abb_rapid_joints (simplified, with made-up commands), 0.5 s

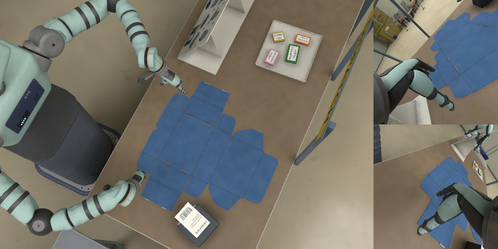R joints 68 33 -58 75 108 -81 -19, 532 -53 851, 0 -17 -99, 2 98 -17, 60, tips 13 -11 103, 13 88 104, 5 37 62. L joints 37 76 -30 114 79 -82 73, 501 341 930, -6 -2 -100, -100 -7 6, 60, tips 13 11 103, 13 -88 104, 5 -37 62. Torso joints 241. Base. Camera 898 -158 2422, -18 24 -95, 90 43 -6
T_ROB_R: MoveAbsJ [68.1,33.4,-57.7,75.0,108.4,-81.4,-18.7], v10, fine, tool0;
T_ROB_R: g_MoveTo 60.0;
T_ROB_R: Set_thumb [12.7,-10.6,103.2];
T_ROB_R: Set_index [12.9,87.5,104.4];
T_ROB_R: Set_middle [5.3,36.6,62.4];
T_ROB_L: MoveAbsJ [37.4,76.5,-30.2,114.0,79.3,-81.9,72.9], v10, fine, tool0;
T_ROB_L: g_MoveTo 60.1;
T_ROB_L: Set_thumb [12.7,10.6,103.2];
T_ROB_L: Set_index [13.1,-87.7,104.3];
T_ROB_L: Set_middle [5.3,-36.5,62.4];
Set_torso [241.0];
Set_base [0.0,0.0,0.0];

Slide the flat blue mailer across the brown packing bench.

T_ROB_R: MoveAbsJ [67.7,33.2,-57.8,74.9,108.0,-81.1,-19.1], v10, fine, tool0;
T_ROB_R: Set_thumb [12.6,-10.3,103.3];
T_ROB_R: Set_index [13.7,89.0,104.3];
T_ROB_R: Set_middle [5.4,37.0,62.3];
T_ROB_L: MoveAbsJ [51.2,57.3,-37.3,79.0,75.2,-81.1,60.1], v300, fine, tool0;
T_ROB_L: g_MoveTo 60.0;
T_ROB_L: Set_thumb [12.7,10.3,103.3];
T_ROB_L: Set_index [13.7,-89.0,104.3];
T_ROB_L: Set_middle [5.3,-36.9,62.3];
Set_base [0.1,0.0,0.0];
